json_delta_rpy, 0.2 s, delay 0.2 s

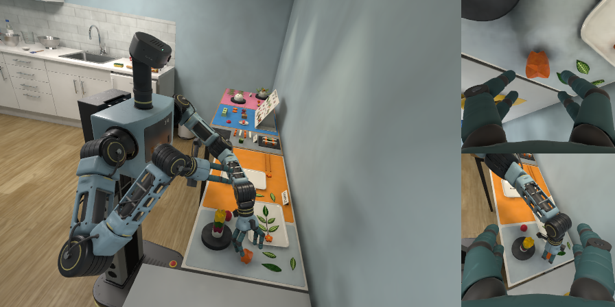R 371 -108 358, 32 74 -59, 93 -13 34, 112, tips 19 -66 131, 19 66 131, -19 66 131, -19 -66 131. L 554 -104 71, 32 -32 -89, 71 70 0, 65, tips 19 41 131, 19 -41 131, -19 -41 131, -19 41 131. Base. Camera 537 -728 827, -16 85 -51, 95 27 15

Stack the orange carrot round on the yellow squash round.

{"left": {"position": {"x": 0.2, "y": -1.1, "z": -13.9}, "grip": 0.37, "thumb": {"thumb_x": -1.0, "thumb_y": -12.2, "thumb_z": 0.0}, "index": {"index_x": 0.0, "index_y": 12.8, "index_z": 0.1}, "middle": {"middle_x": 0.0, "middle_y": 12.2, "middle_z": 0.0}, "ring": {"ring_x": 0.0, "ring_y": -12.3, "ring_z": 0.0}}}
